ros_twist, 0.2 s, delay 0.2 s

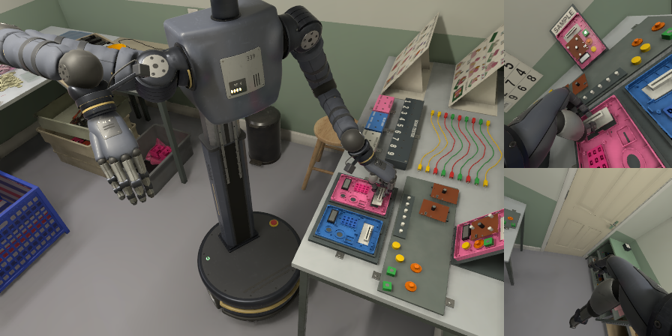R 331 -370 1265, 0 0 -100, 100 0 0, 96, tips 15 -12 123, 21 106 124, 4 106 125, -13 107 122, -28 104 102. L 403 329 847, 6 8 -100, -84 -53 -9, 1, tips 15 -35 124, 16 -58 126, 6 -44 69, -10 -41 61, -22 -41 55. Base. Camera 900 -399 1740, -65 33 -68, 51 86 -7

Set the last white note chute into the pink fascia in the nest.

right_twist: {linear: {x: 0.000, y: 0.000, z: 0.000}, angular: {x: 0.00, y: 0.00, z: 0.00}}
right_gripper: {position: 0.096}
right_thumb: {thumb_x: 0.000, thumb_y: 0.000, thumb_z: 0.000}
right_index: {index_x: 0.000, index_y: 0.000, index_z: 0.000}
right_middle: {middle_x: 0.000, middle_y: 0.000, middle_z: 0.000}
right_ring: {ring_x: 0.000, ring_y: 0.000, ring_z: 0.000}
right_little: {little_x: 0.000, little_y: 0.000, little_z: 0.000}
left_twist: {linear: {x: -0.001, y: 0.000, z: -0.010}, angular: {x: 0.00, y: 0.00, z: 0.00}}
left_gripper: {position: 0.000}
left_thumb: {thumb_x: 0.000, thumb_y: 0.000, thumb_z: 0.000}
left_index: {index_x: 0.000, index_y: 0.000, index_z: 0.000}
left_middle: {middle_x: 0.000, middle_y: 0.000, middle_z: 0.000}
left_ring: {ring_x: 0.000, ring_y: 0.000, ring_z: 0.000}
left_little: {little_x: 0.000, little_y: 0.000, little_z: 0.000}
cmd_vel: {linear: {x: 0.000, y: 0.000}, angular: {z: 0.00}}
